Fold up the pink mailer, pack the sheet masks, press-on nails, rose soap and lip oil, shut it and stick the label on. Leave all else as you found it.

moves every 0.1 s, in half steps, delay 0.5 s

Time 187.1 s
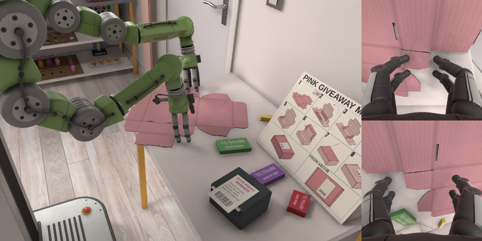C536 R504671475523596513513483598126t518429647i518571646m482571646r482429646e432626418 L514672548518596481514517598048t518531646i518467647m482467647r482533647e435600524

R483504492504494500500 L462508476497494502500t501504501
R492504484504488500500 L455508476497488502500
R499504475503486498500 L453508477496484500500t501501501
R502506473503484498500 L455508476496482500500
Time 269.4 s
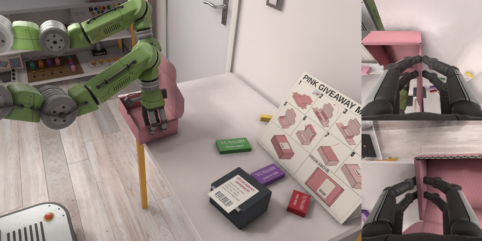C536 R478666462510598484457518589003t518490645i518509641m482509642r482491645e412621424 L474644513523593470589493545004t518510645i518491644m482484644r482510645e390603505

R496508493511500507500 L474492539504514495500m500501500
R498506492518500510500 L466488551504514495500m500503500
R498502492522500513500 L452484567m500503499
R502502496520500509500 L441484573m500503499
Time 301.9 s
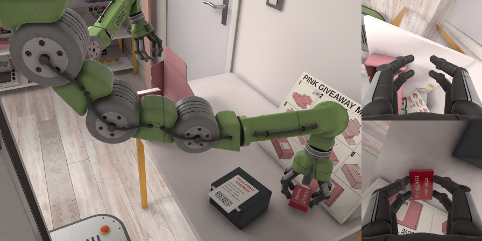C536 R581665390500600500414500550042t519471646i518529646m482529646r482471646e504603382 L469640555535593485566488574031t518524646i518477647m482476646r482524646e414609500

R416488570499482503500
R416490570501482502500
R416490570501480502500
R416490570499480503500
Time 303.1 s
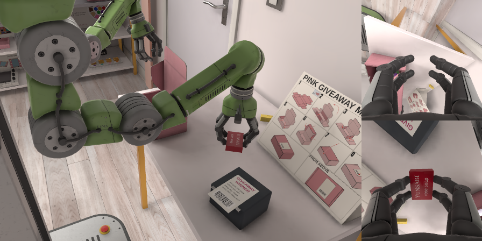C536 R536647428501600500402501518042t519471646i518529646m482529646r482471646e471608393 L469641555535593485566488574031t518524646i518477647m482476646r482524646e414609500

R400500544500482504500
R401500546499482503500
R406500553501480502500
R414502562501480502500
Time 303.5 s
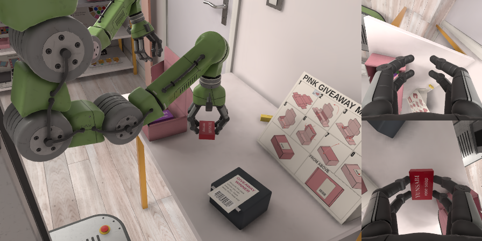C536 R516646440501600500400501505042t519471646i518529646m482529646r482471646e459608392 L469641555535593484566488574031t518524646i518477647m482476646r482524646e414609500

R427506572501482502500
R442506582501480502500
R456508590501480502500
R467508595503482501500
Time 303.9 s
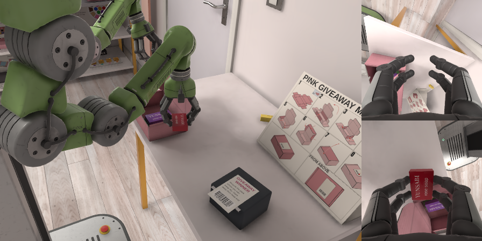C536 R495647450501600499400501492042t519471646i518529646m482529646r482471646e451608391 L469640555535593485566488574031t518524646i518477647m482476646r482524646e415609500

R472508597503484501500
R477508596503484501500
R477508596503482501500
R478506591504484500500
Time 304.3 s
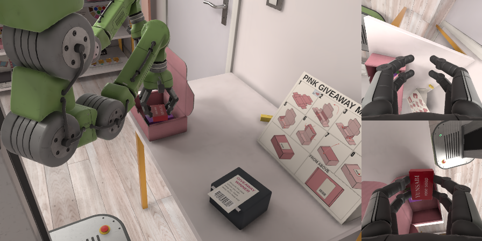C536 R479648466501600499403501477042t519471646i518529646m482529646r482471646e450609399 L469640555535593485566487574031t518524646i518477647m482476646r482524646e415609500

R485502556504490500500
R494498518
hold
hold
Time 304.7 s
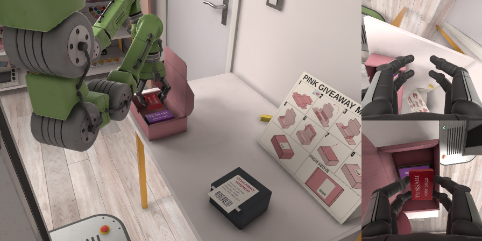C536 R473650487500600498406500465042t519471646i518529646m482529646r482471646e452608416 L469641555535593485566487574031t518524646i518477647m482476646r482524646e415609500

R503530498
R505564501
R507572503
R505566501
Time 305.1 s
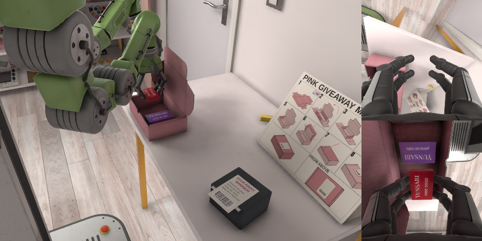C536 R470652500500600499409500458042t519471646i518529646m482529646r482471646e452606427 L469641555535592485566488574031t518524646i518477647m482476646r482524646e414609500

R502554499
R501542497t500516496i500477493m500478494r500522494
R498524497t500505499i500492499m500492499r500508499
Rt500499500i500501500m500501500r500499500
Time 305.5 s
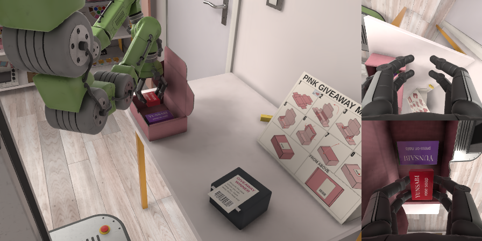C536 R471659500500600499409500458042t519471646i518529646m482529646r482471646e452609426 L469640555535593485566487574031t518524646i518477647m482476646r482524646e415609500

Rt500499500i500501500m500501500r500499500
R501500497t500499500i500502500m500501500r500499500
Rt500498500i500502500m500502500r500499500
Rt500496500i500504500m500504500r500496500
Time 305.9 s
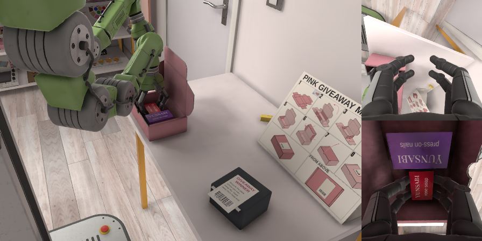C536 R472671500500600499409500458042t519471646i518529646m482529646r482471646e453614426 L469640555535593485566487574031t518524646i518477647m482476646r482524646e414609500

Rt500496500i500504500m500505500
Rm500503500
Rr500498500
hold
hold
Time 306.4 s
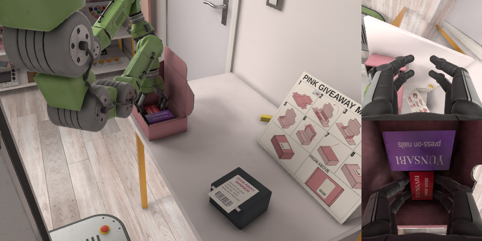C536 R472672500500600500409500458049t519468646i518532647m482532646r482468646e453615426 L469641555535592485566488574031t518524646i518477647m482476646r482524646e415609500

R499460498
R498422497
R499408487500502500500
R500416469498504501500
R502444438498508501500
R502474407498512501500
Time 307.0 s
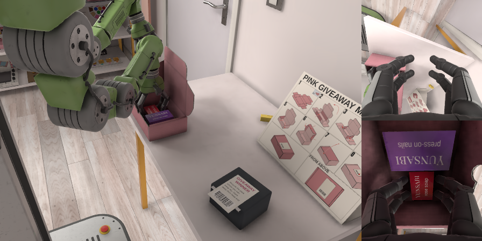C536 R472672500500600500409500458055t519465646i518536646m482536646r482464646e453615425 L469641555535593485566488574031t518524646i518477647m482476646r482524646e415609500

R504492390498514501500
R506498386498514501500
R514500388497514499500
R522500390497514499500
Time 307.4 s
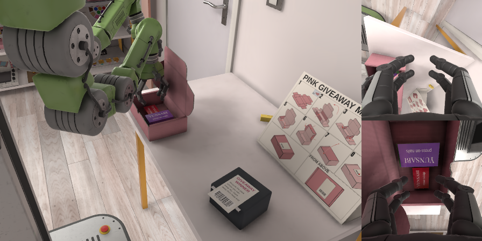C536 R472655497500600500409500459055t519465646i518536646m482536646r482464646e452609424 L469641555535592484566488574031t518524646i518477647m482476646r482524646e415609500

R533500396497514499500
R542502400497514502500t500502500i500497500m500497500r500502500
R552502401497514502500t500505500i500495500m500495500r500505500
R560500405497518499500
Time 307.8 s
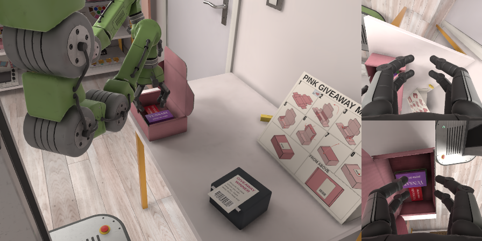C536 R473652476500600501405500468055t519464646i518536646m482536646r482464646e450613405 L469640555535592484566488574031t518524646i518477647m482476646r482524646e415609500

R571500417497526499500t500505500i500495500m500495500r500505500
R582502434497538499500t500505500i500495500m500495500r500505500
R590506467497556499500t500504500i500495500m500495500r500505500
R593506499497570499500i500496499m500496499r500504499
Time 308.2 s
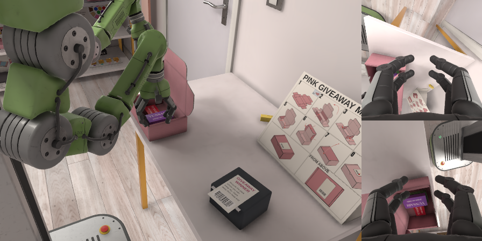C536 R480652453500600501402500478055t519465646i518535647m482535646r482465646e446614388 L469640555535592484566488574031t518524646i518477647m482476646r482524646e415609500

R590506529499576498500t500508498i500487497m500487497r500512497
R585506544498578497500t500502500i500497500m500498500r500502500
R581506552499578498500t500499501i500503501m500503501r500498501
R580504554501578497500
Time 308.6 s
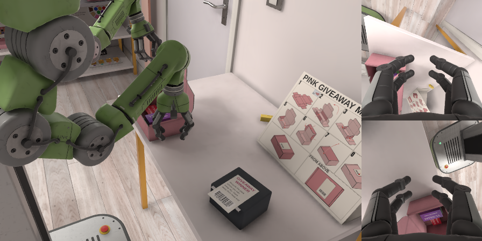C536 R495652436499600501400499498042t519471646i518529647m482529647r482470646e445614382 L469640555535592485566487574031t518524646i518477647m482476646r482524646e415609500

R580504554501578497500
R580504554502578496500t500499500i500501500
R580504554502578496500
R580504554502578496500
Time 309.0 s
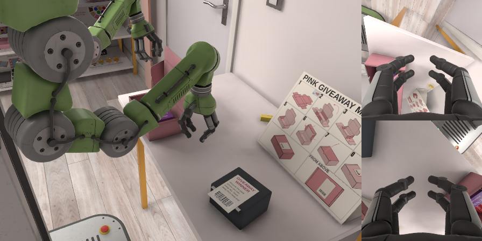C536 R514654441499600499414499551027t519478645i518520645m482520645r482479645e460616393 L469641555535593485566487574031t518524646i518477647m482476646r482524646e415609500

R580504554502578496500
R572502550503574498500
R545498531503546498500
R517498508502516496500
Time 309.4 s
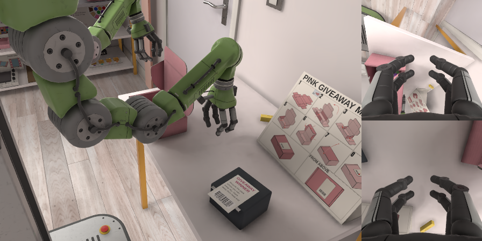C536 R532656453499600499456500590036t519474647i518526646m482526646r482474646e476616406 L469640555535593485566487574031t518524646i518477647m482476646r482524646e414609500

R501498497
hold
hold
B506501500
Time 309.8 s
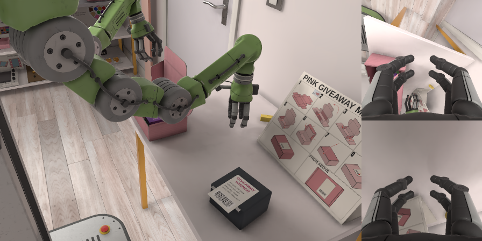C536 R548657465499600499512501599036t519474647i518526646m482526646r482474646e490608417 L469641555535593485566487574031t518524646i518477647m482476646r482524646e414609500

B516503500
B527506500
B536507500
B543509500
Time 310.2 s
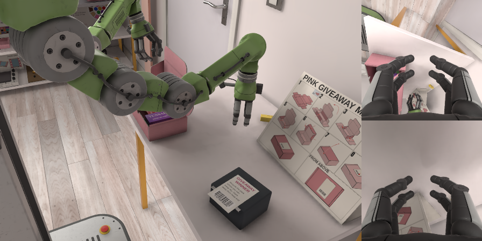C536 R551657466500600500519500598036t519474647i518526646m482526646r482474646e491607418 L469640555535592485566487574031t518524646i518477647m482476646r482524646e414609500

B547509500
B547509499
B545509500
B539508500
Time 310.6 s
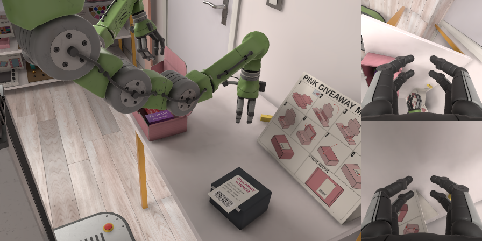C536 R555656470501600500519500598036t519474647i518526646m482526646r482474646e497607422 L473640558535592485566487574031t518524646i518477647m482476646r482524646e420609504

B531507500
B521505500
B511502500
hold
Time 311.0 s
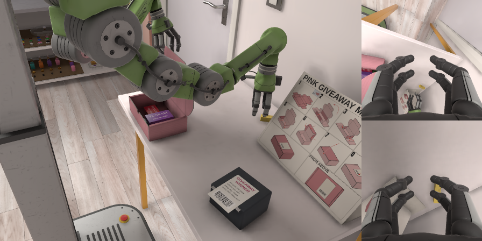C536 R572657483500600500519500598036t519474647i518526646m482526646r482474646e513607434 L491641571535593484566488574031t518524646i518477647m482476646r482524646e436609516

hold
hold
hold
hold
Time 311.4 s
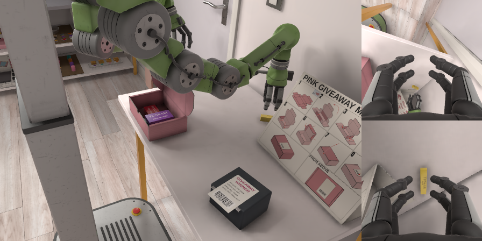C536 R584658492500600500519500598036t519474647i518526646m482526646r482474646e523607443 L502641580534593484566488574031t518524646i518477647m482476646r482524646e447609525

hold
hold
hold
hold
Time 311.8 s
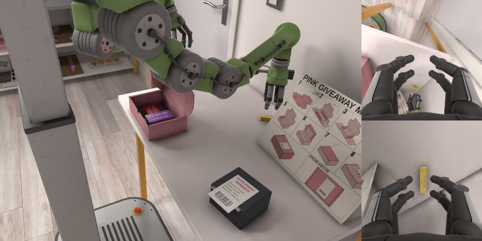C536 R583657491500600500519500598036t519474647i518526646m482526646r482474646e524607443 L502640580535592485566487574031t518524646i518477647m482476646r482524646e447609525

R508522498500502500500
R517546497500504500500
R517552497
R512548497502502499500
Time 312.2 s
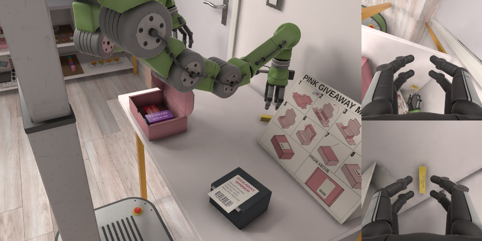C536 R584657492500600500519500598036t519474647i518526646m482526646r482474646e524607443 L503641580535593484566488574031t518524646i518477647m482476646r482524646e448609525

R506542499502502499500
R501534497
R498520497
hold
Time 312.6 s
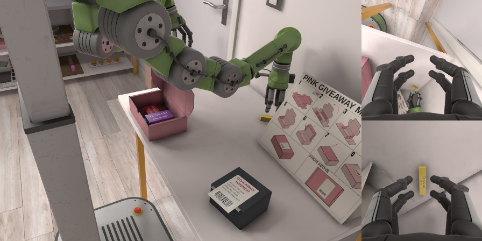C536 R586662491500600499520501598036t519474647i518526646m482526646r482474646e526606444 L502640580535592485566487574031t518524646i518477647m482476646r482524646e448609525

hold
Rt500503500i500498500m500498500r500502500
R499498498t500505500i500496500m500496500r500504500
Rt500505500i500496500m500496500
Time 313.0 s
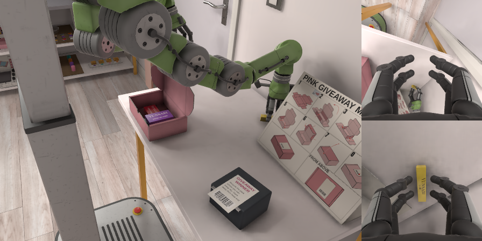C536 R588672492500600500521500598036t519474647i518526646m482526646r482474646e527606444 L502640580535593485566487574031t518524646i518477647m482476646r482524646e448609525

Rt500505500i500496500m500496500r500504500
Rt500505500i500496500m500496500r500504500
Rt500505500i500496500m500496500r500504500
Rt500505500i500496500m500496500r500504500
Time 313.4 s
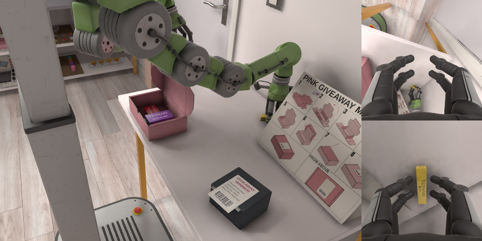C536 R587673491500600500521500598033t519476647i518525646m482525646r482475646e527606444 L502641580535593485566488574031t518524646i518477647m482476646r482524646e448609525

Rt500505500i500496500m500496500r500504500
Rt500501500i500501500m500496500r500504500
Rm500501500r500504500
Rt500505498i500494498m500495498r500504499
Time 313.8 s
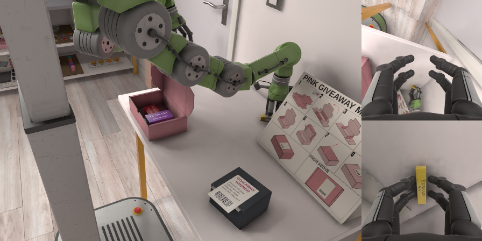C536 R587673492500600500521500598022t519482647i518520646m482520646r482480646e527606444 L502641580535593485566488574031t518524646i518477647m482476646r482524646e448609525

Rt500514495i500482494m500483494r500515494
Rt500520491i500472488m500473487r500524488
Rt500521490i500470486m500471486r500527486
Ri500471486
hold
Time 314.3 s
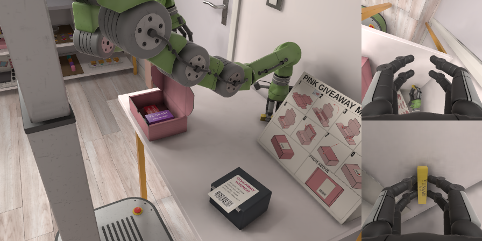C536 R587673492500600500521500598019t519485647i518519647m482518647r482484647e527606444 L502640580535592485566487574031t518524646i518477647m482476646r482524646e448609525

hold
hold
hold
hold
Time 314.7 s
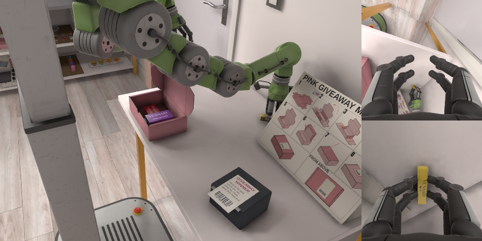C536 R587673492500600500521500598014t519487647i518517646m482516646r482486646e527606444 L502641580535593485566488574031t518524646i518477647m482476646r482524646e448609525

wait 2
R491466496
R481434493500496500500
R462430483500486500500
R441440473500474500500
R429452461498466501500
R428460455499464503500
R432470445499464503500
R437478435497464502500
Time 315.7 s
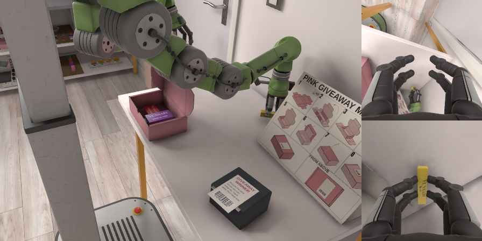C536 R586666491500600500520500598014t519487647i518517646m482515646r482485646e525608443 L502641580535593484566488574031t518524646i518477647m482476646r482524646e448609525

R446488427497464502500
R454494420498466504500
R458498416498468504500
R462500422498470501500
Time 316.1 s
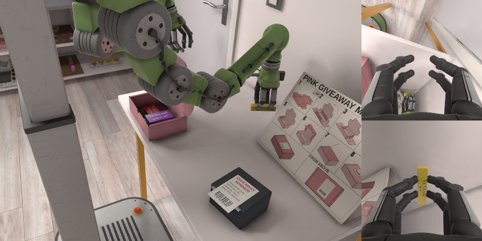C536 R572655484501600501498499600014t519487647i518517646m482515646r482485646e515616436 L502640580535592484566488574031t518524646i518477647m482476646r482524646e448609525

R477500451498482501500
hold
hold
R500500500498498501500
